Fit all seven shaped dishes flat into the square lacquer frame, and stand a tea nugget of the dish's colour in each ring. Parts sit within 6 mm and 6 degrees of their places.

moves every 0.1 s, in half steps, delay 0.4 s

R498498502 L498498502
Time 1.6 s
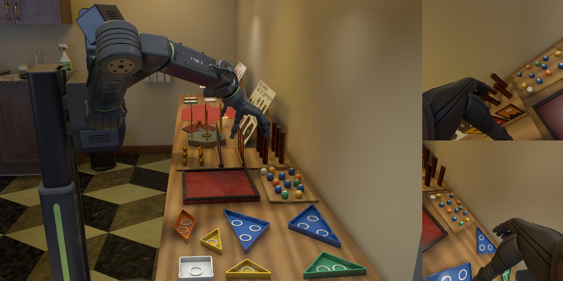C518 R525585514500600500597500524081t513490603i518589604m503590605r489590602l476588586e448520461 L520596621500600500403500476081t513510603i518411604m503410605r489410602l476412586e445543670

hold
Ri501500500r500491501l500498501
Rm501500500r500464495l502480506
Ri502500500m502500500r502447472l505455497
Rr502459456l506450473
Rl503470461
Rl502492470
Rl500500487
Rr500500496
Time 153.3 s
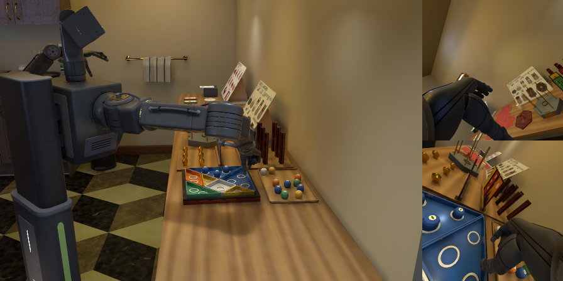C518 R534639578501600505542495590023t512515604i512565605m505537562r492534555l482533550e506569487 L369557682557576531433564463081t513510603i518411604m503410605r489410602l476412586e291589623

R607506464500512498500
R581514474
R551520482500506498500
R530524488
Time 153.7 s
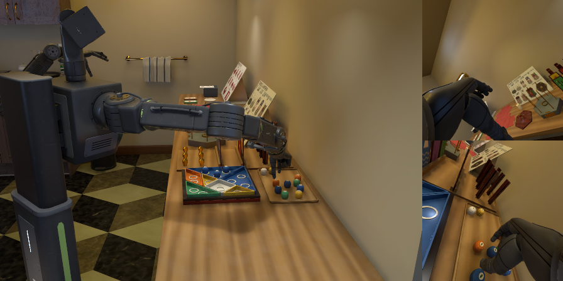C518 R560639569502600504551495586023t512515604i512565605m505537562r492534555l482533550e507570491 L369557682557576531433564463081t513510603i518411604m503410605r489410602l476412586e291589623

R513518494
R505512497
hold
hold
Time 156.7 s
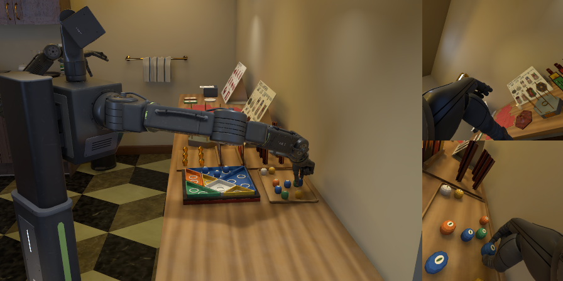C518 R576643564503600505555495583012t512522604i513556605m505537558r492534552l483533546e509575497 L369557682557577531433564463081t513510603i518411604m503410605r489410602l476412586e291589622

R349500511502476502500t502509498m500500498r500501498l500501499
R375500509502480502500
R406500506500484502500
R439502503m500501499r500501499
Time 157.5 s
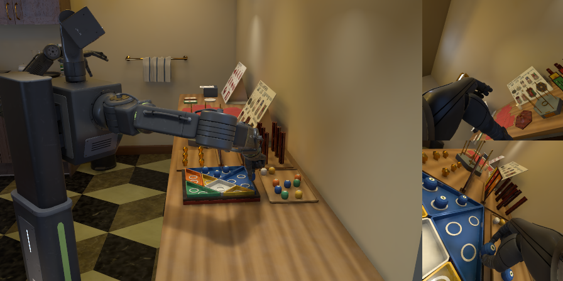C518 R532640567503600505535494594012t513522604i513556605m505537554r492534548l482535543e501571476 L369557682557576530433564463081t513510603i518411604m503410605r489410602l476412586e292589623

hold
R498508500
R496516499
R496524499
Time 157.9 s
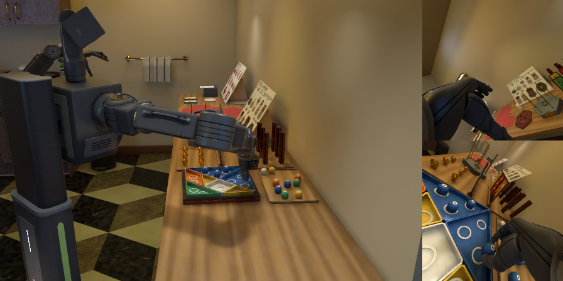C518 R528640567502600505532495594012t513522604i513556605m505538553r492535547l482535543e501572476 L369557682557577530433564463081t513510603i518411604m503410605r489410602l476412586e292589623

R498526498
R498522498
R498518498
R500510498
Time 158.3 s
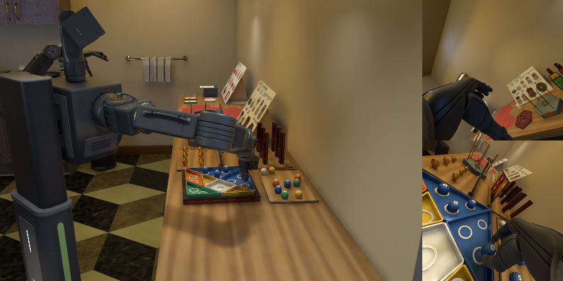C518 R528641567502600505532495594012t513522604i513556605m505538553r492535547l482535543e501572476 L369557682557576531433564463081t513510603i518411604m503410605r489410602l476412586e292589623

R500506500t500507499i500493499r500501500
Rt500502500i500498500
Rt500499500i500501500r500499500
Rt500499500r500499500
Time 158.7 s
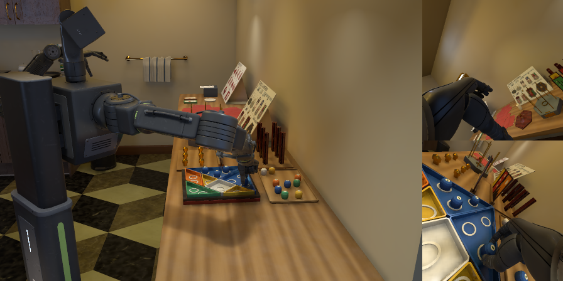C518 R528645567501600505532495594012t513522604i513556605m505538553r492535547l482535543e501572477 L369557682557577531433564463081t513510603i518411604m503410605r489410602l476412586e292589623

Rt500498500i500502500
hold
hold
Ri500501500m500499503r500500502l500500501
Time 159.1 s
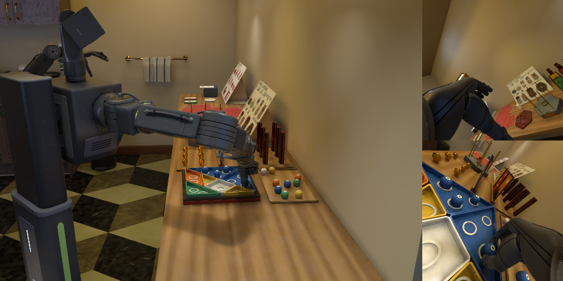C518 R528646567502600505532495594014t513521604i513557605m505538553r492536547l482535543e502573478 L369557682557576531433564463081t513510603i518411604m503410605r489410602l476412586e292589623

R498496498i500502500m500500505r500499503l500498505
R498484498t500499500m500500505
R500472498m500500505r500499505l500500502
R508464499m500499504l501500501
R522464501500502500500t500497500i500503500m500500502l501500501
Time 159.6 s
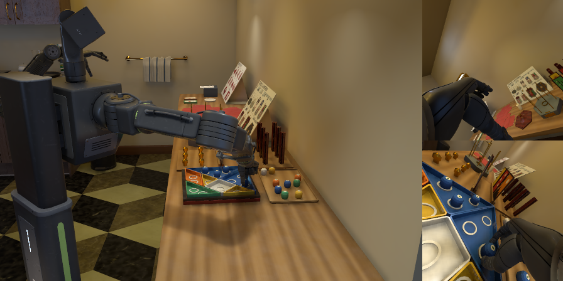C518 R528646567502600505532495594016t513519604i513559605m505537555r492535548l482535544e502573478 L369557682557576531433564463081t513510603i518411604m503410605r489410602l476412586e292589623

R558474507500504500500t500496500i500504500m500500502r500500502l501499502
R597486513500506500500e525488544
R631494518500508500500l500500501e534488568
R647498521500510500500l500500501e538492583
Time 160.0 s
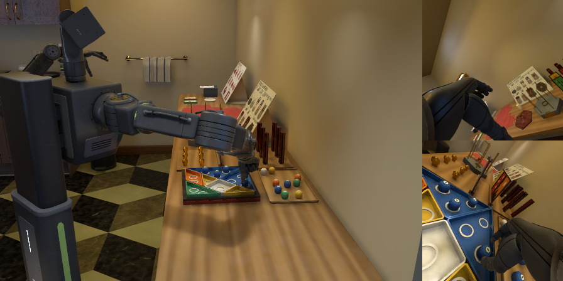C518 R528642567502600505532495594018t513518604i513561605m505537561r492533554l482533548e501572477 L369557682557576531433564463081t513510603i518411604m503410605r489410602l476412586e292589623

R643504520500510498500
R627510518500508498500
R593518512501506496500
R560522507
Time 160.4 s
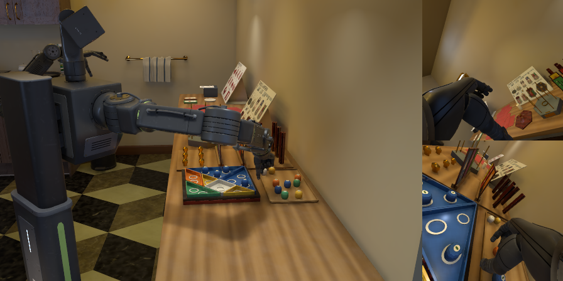C518 R545640570501600504536496593023t513515604i513564605m505537562r492533555l482533549e504570483 L369557682557576531433564463081t513510603i518411604m503410605r489410602l476412586e291589623

R530518503
R512512498500502498500
hold
R500502498
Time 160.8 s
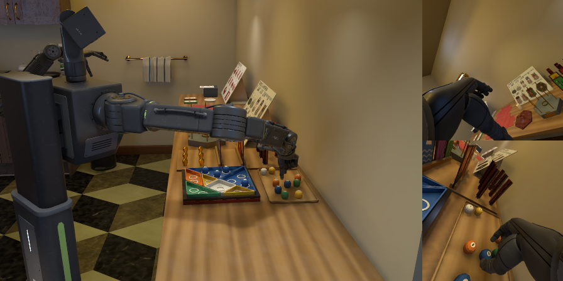C518 R565642573501600504539496592023t513515604i513564605m505537562r492533555l482532550e509573497 L369557682557577531433564463081t513510603i518411604m503410605r489410602l476412586e292589623

hold
hold
hold
R498508498
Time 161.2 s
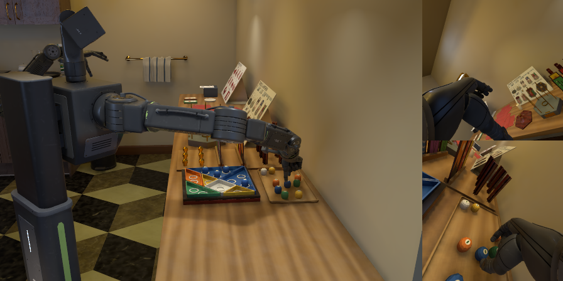C518 R568644573502600505540495591023t513515604i513564605m505537562r492533555l482532550e510575501 L369557682557576531433564463081t513510603i518411604m503410605r489410602l476412586e291589623

R498518498
R500526498
R500526500
R498522500
R498516500t500503500i500497500
Rt500508500i500492500
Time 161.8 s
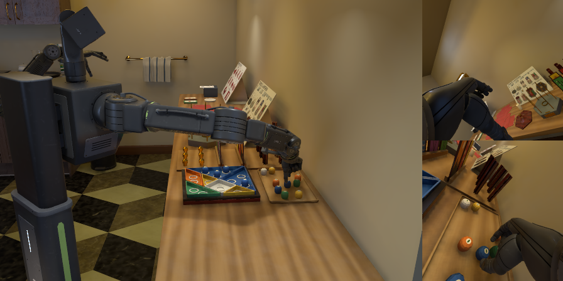C518 R568645573502600504540495591023t513515604i513564605m505537562r492533555l482532550e510576501 L369557682557576531433564463081t513510603i518411604m503410605r489410602l476412586e291589623

Rt500502500i500498500
Rt500507499i500494499m500500499r500500499l500501499
Rt500502500i500496500m500500501r499500500l500501500
Rt500503500i500496500m500500501
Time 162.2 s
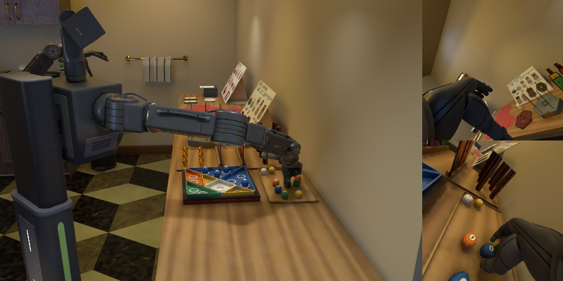C518 R568649573502600505540495591022t513515604i513564605m505537562r492533555l482532550e510578502 L369557682557577531433564463081t513510603i518411604m503410605r489410602l476412586e292589623

Rt500499500i500499500l500500501
Rt501505499i501495498m500500499r500500499l500500499
Rt501509498i501491497m500500497r500500497l500500498
Ri501492498
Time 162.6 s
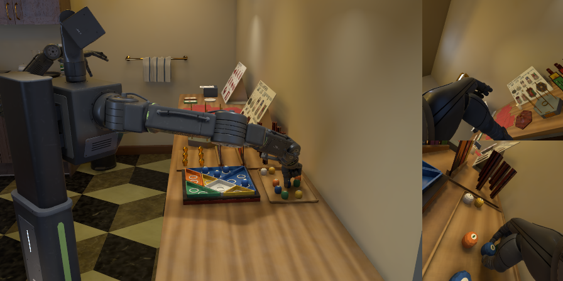C518 R568650573502600505540495591013t513521604i513558605m505537562r492533555l482533549e510578502 L369557682557576531433564463081t513510603i518411604m503410605r489410602l476412586e291589623

R500496498t501510498m500500497r500500498l501500498
R498482498i501492498m500500497r500500498l501501498
R498466500i501491498r500500498
R490450502m500500497r500500498l500500498
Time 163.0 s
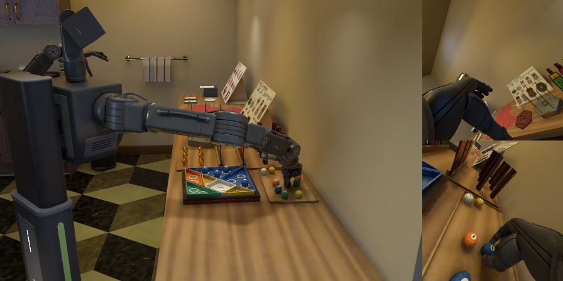C518 R568650573502600505540495591012t513522604i513556605m505537561r491533553l482533548e510578502 L369557682557577531433564463081t513510603i518411604m503410605r489410602l476412586e291589623

R475444506e499462480
R443454517500496500500m500500497r500501498l500500498
R408472530500494500500
R378488542500492500500
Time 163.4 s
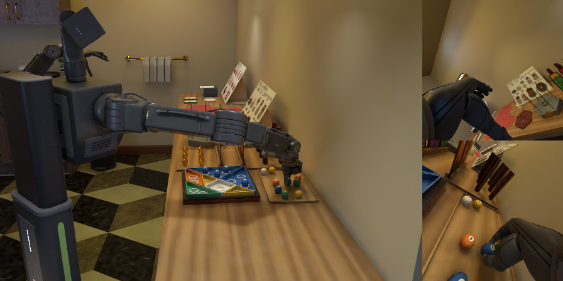C518 R568647573502600505540495591011t513522604i513556605m505537557r491534551l482534546e510577502 L369557682557577531433564463081t513510603i518411604m503410605r489410602l476412586e291589623

R361496547500492502500t500509498m500501498r500501498l500501499
R359498547502492502500
R370498545502492502500
R391500536
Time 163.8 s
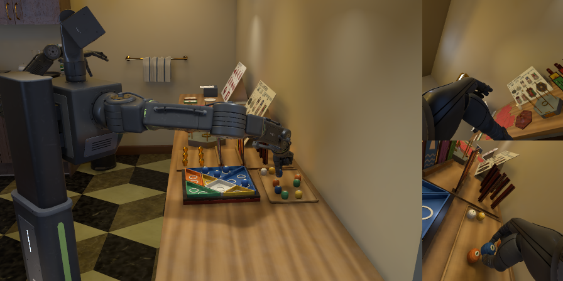C518 R558640577502600504539495592011t513522604i513556605m506537554r492534549l482534544e509571497 L369557682557576531433564463081t513510603i518411604m503410605r489410602l476412586e291589623

R417500528500494500500
R447500518
R470500510
hold
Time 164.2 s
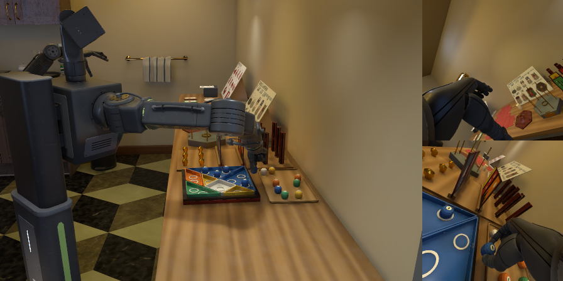C518 R535640585502600505535495594012t512522604i513556605m505538552r492535547l482535543e509568494 L369557682557577531433564463081t513510603i518411604m503410605r489410602l476412586e291589623

hold
R498500498502500502500
hold
hold
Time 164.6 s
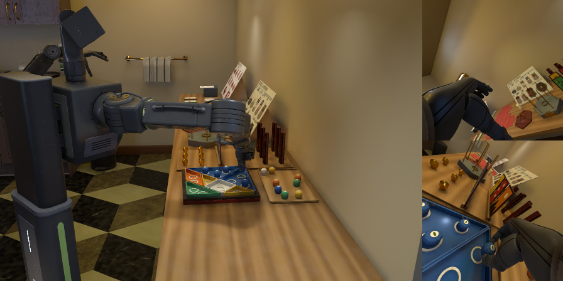C518 R526640588502600505533495594012t512522604i513556605m505538552r492535547l482535543e509568495 L369557682557577530433564463081t513510603i518411604m503410605r489410602l476412586e292589623

hold
R498508500
R498516500
R498524498
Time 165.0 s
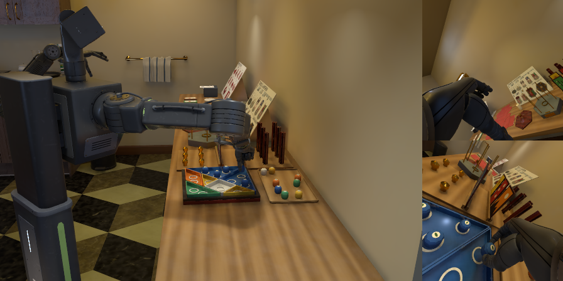C518 R526640588501600505533495594012t512522604i513556605m505538552r492535547l482535543e509568495 L369557682557576531433564463081t513510603i518411604m503410605r489410602l476412586e291589623

R500524498
R500522498
R500516498
R498510498
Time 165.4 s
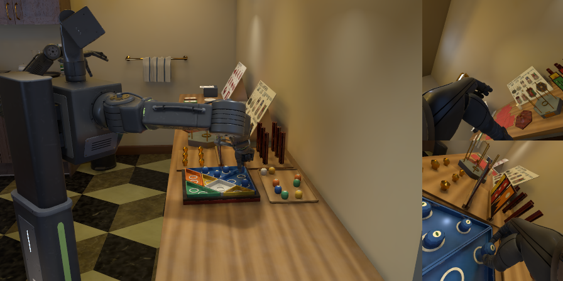C518 R526642588501600505533495594012t512522604i513556605m505538552r492535547l482535543e509569495 L369557682557576531433564463081t513510603i518411604m503410605r489410602l476412586e291589623

R498506498t501507498i500493498r500501500
Rt500502500i500498500
Rt500499500i500501500r500499500
Rt500499500i501501500r500499500
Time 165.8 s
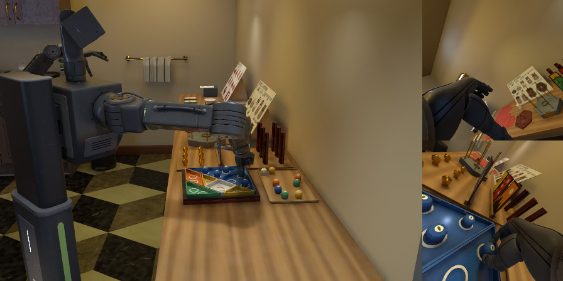C518 R526645588501600505533495594012t512522604i513556605m505538552r492535547l482535543e509570497 L369557682557577531433564463081t513510603i518411604m503410605r489410602l476412586e291589623

Rt500498500i501502500
Rt500498500
R498496498i500501500
R498484498m500499504r500500502l500500501
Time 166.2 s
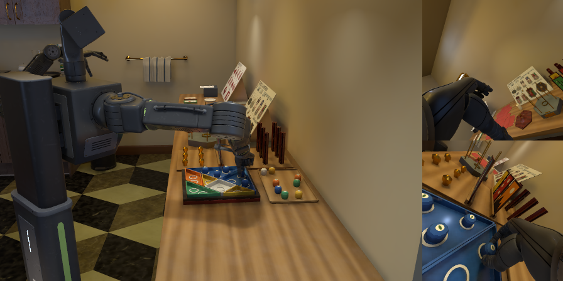C518 R526646588501600505533495594014t512521604i513558605m505538552r492535547l482535543e509571497 L369557682557576531433564463081t513510603i518411604m503410605r489410602l476412586e291589623

R500470498t500499500i499501500m500498506r500499503l501498503
R507462493500498500500m500499506r500501504l501498504
R517464482t500497500i499503500m500500505r500499505l500499502
R545474458500496500500t501496500i500504500m500501504l500500501
R575486433500494500500l500500501
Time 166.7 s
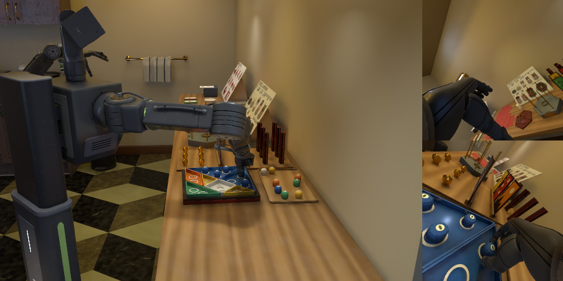C518 R526645588501600505533495594016t512519604i513559605m506537553r492535548l482535543e509571496 L369557682557577531433564463081t513510603i518411604m503410605r489410602l476412586e291589623

R603496411500492500500t500498500i500502500r500500502
R615500400500492500500l500500501
R610506404500492498500l500500501
R596512414500492498500l500500501
